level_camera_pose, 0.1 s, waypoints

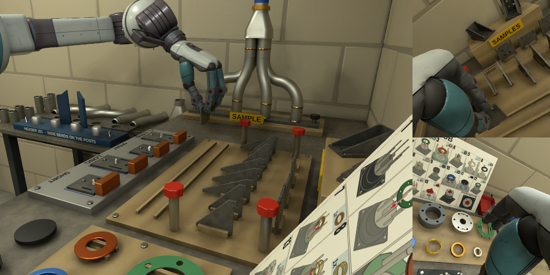R -342 -27 210, 0 100 0, 71 0 -71, 119, tips 21 -14 152, 30 130 154, 6 130 155. L 0 174 748, 14 99 -6, -91 15 39, 0, tips 22 -49 153, 30 -67 154, 6 -67 154. Base. Camera 295, 1 33 94, 100 -2 0
R415493303500600500571500429119t500500500i500500500m500500500 L500544437514599494409515539000t500500500i500500500m500500500 B500500500

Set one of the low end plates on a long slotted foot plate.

R415493302500600500572500430119 L492544441514599494409515538000t503477491i499515494m501509496
